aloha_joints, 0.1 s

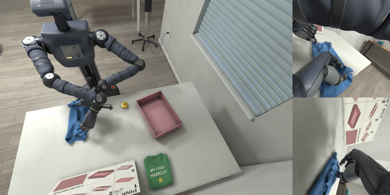R joints 84 -18 -101 44 36 -103 47, 632 15 834, -2 -78 -63, 100 -4 2, 9, tips 15 29 124, 15 64 125, 6 43 74, -10 40 66, -22 39 60. L joints 59 49 -84 122 39 -19 94, 430 -26 830, -22 -84 -50, -96 29 -6, 9, tips 15 -29 124, 15 -64 126, 6 -43 74, -10 -40 66, -21 -39 60. Torso joints 558. Base. Camera 1004 294 1677, -50 17 -85, 24 97 5
[1.033, 0.863, -1.472, 2.133, 0.686, -0.325, 1.648, 0.09, 0.015, -0.029, 0.124, 0.015, -0.064, 0.126, 0.006, -0.043, 0.074, -0.010, -0.040, 0.066, -0.021, -0.039, 0.060, 1.466, -0.322, -1.766, 0.774, 0.628, -1.789, 0.815, 0.10, 0.015, 0.029, 0.124, 0.015, 0.064, 0.125, 0.006, 0.043, 0.074, -0.010, 0.040, 0.066, -0.022, 0.039, 0.060, 0.558, 0.000, 0.000, 0.000]

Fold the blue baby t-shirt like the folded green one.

[1.102, 0.892, -1.505, 2.158, 0.735, -0.351, 1.628, 0.10, 0.015, -0.030, 0.124, 0.015, -0.064, 0.125, 0.006, -0.043, 0.074, -0.010, -0.041, 0.065, -0.021, -0.039, 0.060, 1.486, -0.256, -1.694, 0.881, 0.630, -1.795, 0.852, 0.10, 0.015, 0.029, 0.125, 0.015, 0.064, 0.125, 0.006, 0.043, 0.075, -0.010, 0.040, 0.066, -0.021, 0.039, 0.060, 0.558, 0.000, 0.000, 0.000]
